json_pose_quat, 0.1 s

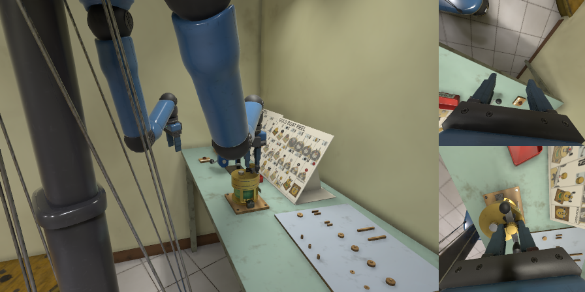R 499 86 166, 0 0 -100, 91 -41 0, 29. L 390 504 162, 11 10 -99, 2 99 10, 64. Base. Camera -166 -581 527, 58 76 -30, 79 -61 -3
{"right": {"position": [0.499, 0.086, 0.166], "rotation": [0.001, -0.840, -0.542, 0.000], "gripper": 0.029}, "left": {"position": [0.390, 0.504, 0.162], "rotation": [0.052, 0.014, 0.997, 0.051], "gripper": 0.064}, "base": [0.000, 0.000, 0.000]}

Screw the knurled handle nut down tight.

{"right": {"position": [0.498, 0.087, 0.185], "rotation": [-0.001, -0.843, -0.539, -0.003], "gripper": 0.060}}
